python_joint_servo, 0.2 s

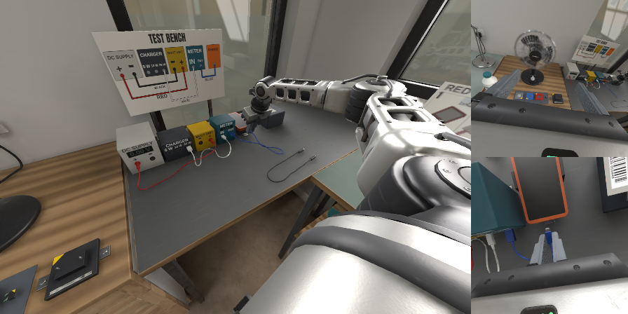R joints 88 68 -95 75 86 -63 16, 537 -483 55, 34 -4 -94, -13 -99 0, 12. L joints 121 121 -42 129 -53 82 11, 209 368 437, 92 -26 -29, -27 -96 2, 110. Torso joints 422. Base. Head -39 41. Camera 106 -53 423, 59 -47 -66, -63 -78 0
right.servo_j([1.527, 1.181, -1.660, 1.307, 1.493, -1.108, 0.283])
right.gripper.move(0.012)
left.servo_j([2.117, 2.117, -0.731, 2.257, -0.922, 1.430, 0.185])
left.gripper.move(0.110)
torso.move(0.422)
base.move(0.000, 0.000, 0.000)
head.move(-0.675, 0.719)

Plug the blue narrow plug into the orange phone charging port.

right.servo_j([1.539, 1.171, -1.683, 1.294, 1.501, -1.094, 0.282])
right.gripper.move(0.000)
head.move(-0.673, 0.718)
